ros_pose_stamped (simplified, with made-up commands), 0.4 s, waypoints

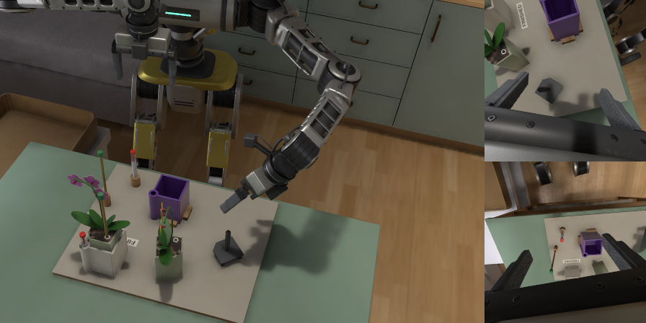R 340 -28 306, 0 0 -100, 0 100 0, 110. L 530 226 151, -10 -50 -86, -80 56 -23, 110. Base. Camera 1406 253 1120, -71 -3 -70, -11 99 7
right_pose: {position: {x: 0.3404, y: -0.0285, z: 0.3062}, orientation: {x: 0.001, y: 1.000, z: 0.000, w: 0.000}}
right_gripper: {position: 0.1100}
left_pose: {position: {x: 0.5299, y: 0.2260, z: 0.1509}, orientation: {x: 0.419, y: -0.868, z: 0.211, w: 0.161}}
left_gripper: {position: 0.1100}
base: {forward: 0.0000, left: 0.0000, turn_left: 0.000}

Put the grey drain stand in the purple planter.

right_pose: {position: {x: 0.3404, y: -0.0286, z: 0.3059}, orientation: {x: 0.001, y: 1.000, z: 0.000, w: 0.000}}
left_pose: {position: {x: 0.5588, y: 0.2034, z: 0.1565}, orientation: {x: 0.415, y: -0.899, z: 0.101, w: 0.094}}
base: {forward: -0.0001, left: -0.0001, turn_left: 0.000}
